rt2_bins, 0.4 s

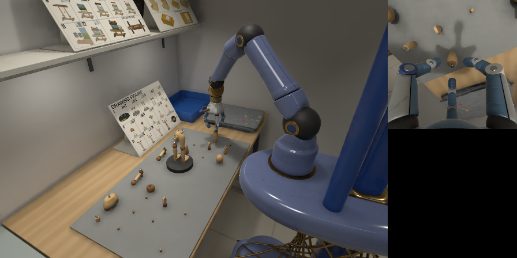R 444 -287 909, 1 0 -100, 50 -87 0, 50, tips 0 -33 146, 29 17 146, -29 16 146. Base. Camera 111 728 1514, 36 -79 -50, -92 -40 -3

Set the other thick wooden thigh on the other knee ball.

0 127 125 96 128 128 128 215 128 141 128 117 121 128 138 122 128 128 128 128
